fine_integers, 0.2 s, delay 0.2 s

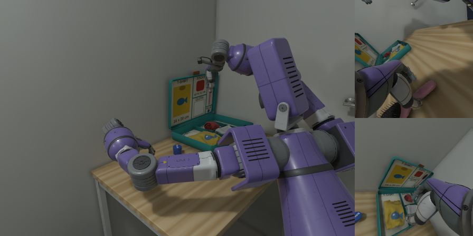R 528 134 362, 17 -3 -99, 96 -20 17, 41, tips 15 19 124, 21 75 126, 4 75 125, -13 76 122. L 451 476 54, 2 -6 -100, -31 95 -6, 52, tips 15 -14 124, 21 -80 125, 4 -81 125, -12 -81 121. Base. Camera -473 538 581, 92 -22 -33, -24 -97 -2
52823,13370,36179,23349,18938,1666,4143,1533,1873,12436,2115,7514,12563,356,7519,12534,-1264,7561,12151,45073,47619,5441,-4956,30929,-933,5153,1482,-1383,12404,2095,-7990,12510,426,-8083,12532,-1238,-8102,12138,0,0,0

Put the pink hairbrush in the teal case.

52812,13370,36187,23348,18936,1666,4156,1545,1850,12438,2111,7464,12560,359,7469,12530,-1262,7544,12149,45278,47649,3314,-6201,30666,-1080,5075,1482,-1382,12504,2098,-7936,12508,424,-8063,12528,-1241,-8082,12136,-15,6,1
